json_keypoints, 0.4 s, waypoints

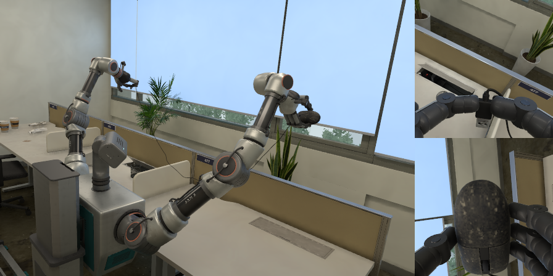R 648 -485 675, 81 -30 -51, -53 -1 -85, 49, tips 0 -34 144, 23 32 146, 0 32 146, -23 32 146. L 548 577 676, 81 29 -50, 41 -90 14, 8, tips 0 15 128, 23 -78 145, 0 -11 130, -23 -78 145. Base. Camera -493 -1062 861, 70 67 -24, 70 -71 7
{"right": {"points": [550.6, -449.8, 736.2, 666.2, -485.0, 704.7, 629.5, -485.6, 646.2], "thumb": [0.0, -34.3, 144.2], "index": [23.0, 31.6, 146.3], "middle": [0.0, 32.5, 146.3], "ring": [-23.0, 32.0, 146.5]}, "left": {"points": [450.5, 541.7, 735.8, 554.1, 564.3, 677.8, 542.4, 589.8, 673.8], "thumb": [0.0, 14.7, 128.0], "index": [23.0, -78.3, 144.7], "middle": [0.0, -11.3, 129.9], "ring": [-23.0, -77.5, 145.0]}, "base": [0.0, 0.0, 0.000]}

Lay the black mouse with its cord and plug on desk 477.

{"right": {"points": [549.5, -448.5, 737.1, 661.3, -483.8, 699.7, 632.4, -484.3, 653.5], "thumb": [0.0, -6.6, 135.5], "index": [23.0, 17.2, 143.2], "middle": [0.0, 15.5, 142.3], "ring": [-23.0, 17.4, 143.5]}, "left": {"points": [449.6, 542.7, 735.9, 551.4, 569.0, 677.3, 543.2, 587.0, 674.4], "thumb": [0.0, 0.6, 119.8], "index": [23.0, -77.9, 144.9], "middle": [0.0, 13.7, 112.8], "ring": [-23.0, -77.6, 145.0]}, "base": [3.2, -77.9, 0.028]}
